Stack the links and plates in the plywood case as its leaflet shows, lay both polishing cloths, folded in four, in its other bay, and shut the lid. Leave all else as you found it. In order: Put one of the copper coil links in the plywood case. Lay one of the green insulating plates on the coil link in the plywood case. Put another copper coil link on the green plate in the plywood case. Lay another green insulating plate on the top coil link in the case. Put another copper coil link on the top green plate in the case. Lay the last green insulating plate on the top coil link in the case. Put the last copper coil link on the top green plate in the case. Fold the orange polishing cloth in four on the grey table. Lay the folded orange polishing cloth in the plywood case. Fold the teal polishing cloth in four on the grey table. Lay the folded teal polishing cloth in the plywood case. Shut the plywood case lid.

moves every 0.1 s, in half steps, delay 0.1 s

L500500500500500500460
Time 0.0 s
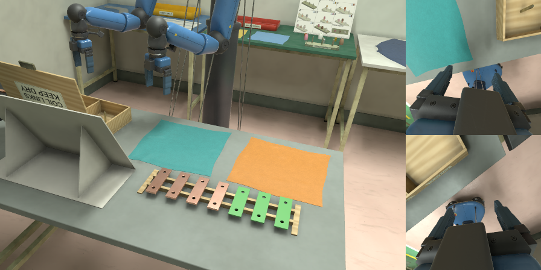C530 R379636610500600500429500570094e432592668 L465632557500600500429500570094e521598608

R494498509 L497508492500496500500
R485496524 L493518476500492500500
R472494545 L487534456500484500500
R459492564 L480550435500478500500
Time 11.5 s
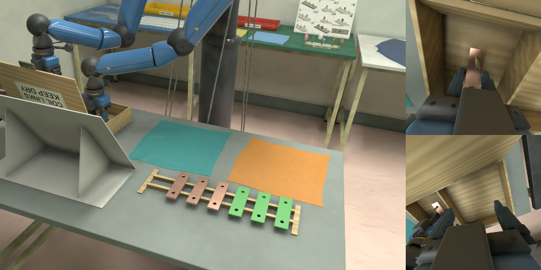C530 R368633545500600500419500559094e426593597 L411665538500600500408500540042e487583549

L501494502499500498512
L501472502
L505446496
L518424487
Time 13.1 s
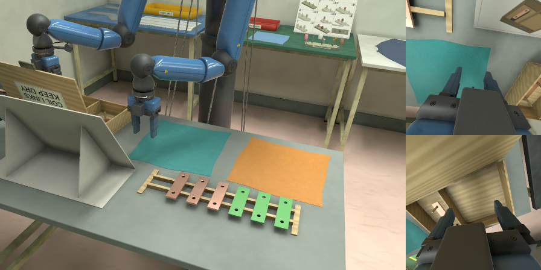C530 R368633545500600500419500559094e426593597 L464647496500600500407500536054e526598546

L603502420500498500500
L603502420
L604502422499498498500
L606500421
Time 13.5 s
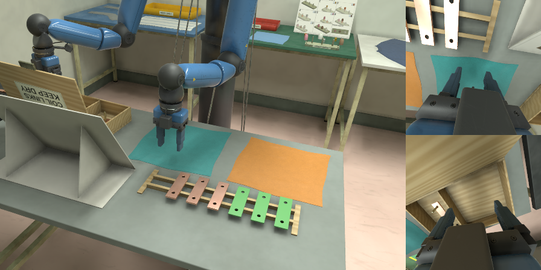C530 R368633545500600500419500559094e426593597 L486647478499600500406499534054e531599544

L606500421499496498500
L603500420
L602504423499498498500
L601508424499498498500
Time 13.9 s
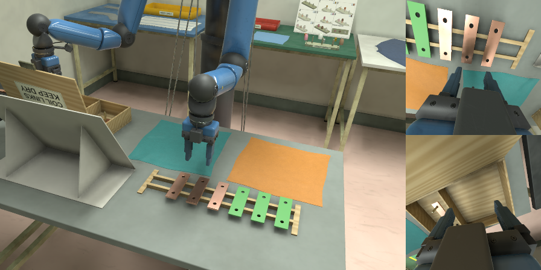C530 R368633545500600500419500559094e426593597 L509647461499600500405499532054e533598536

L593514428499498498500
L580526437
L566536451
L550536463
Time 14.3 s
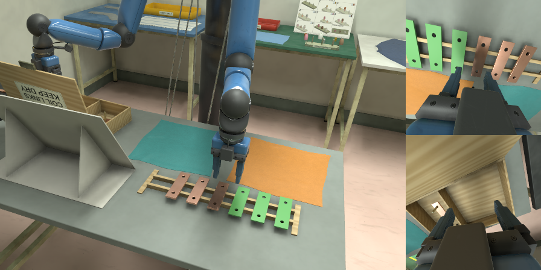C530 R368633545500600500419500559094e426593597 L528651445500600500405500531054e536594525

L534528475
L516514488
L505504496
hold
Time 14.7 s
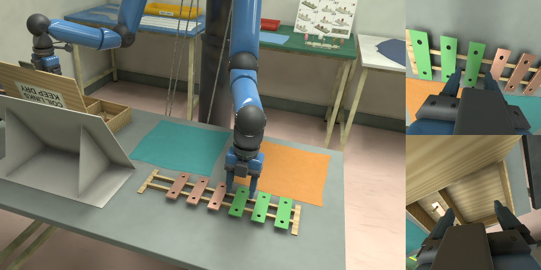C530 R368633545500600500419500559094e426593597 L536657439500600500405500531054e538592519

hold
hold
L500514497
L501530492
L501532492
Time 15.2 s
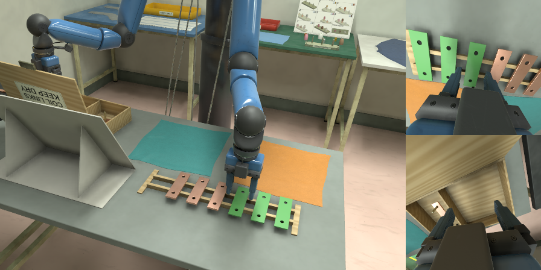C530 R368633545500600500419500559094e426593597 L536658439500600500405500531054e538592519

L500524497
L500514500
hold
hold
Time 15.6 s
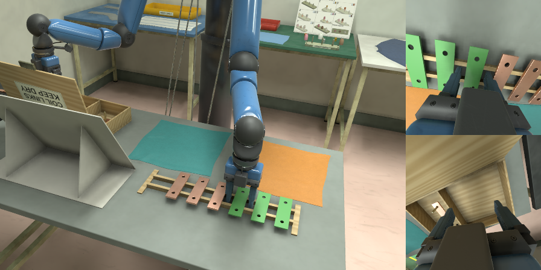C530 R368633545500600500419500559094e426593597 L536664438500600500405500531054e538591517

L500498500500500500473
hold
hold
hold
